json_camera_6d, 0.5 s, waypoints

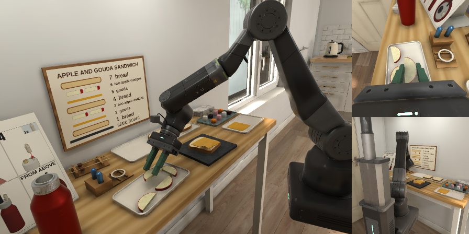R -81 172 697, -43 86 -28, -76 -17 63, 31. Base. Camera 1294, -7 -94 -34
{"arm": {"position": [-0.081, 0.172, 0.697], "rotation": [-0.489, -0.487, -0.723, -0.758, -0.173, 0.629], "gripper": 0.031}, "base": [0.000, 0.000, 0.000]}

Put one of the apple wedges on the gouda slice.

{"arm": {"position": [0.038, 0.094, 0.835], "rotation": [-0.458, -0.483, -0.746, -0.794, -0.156, 0.588], "gripper": 0.029}, "base": [0.000, 0.000, 0.000]}
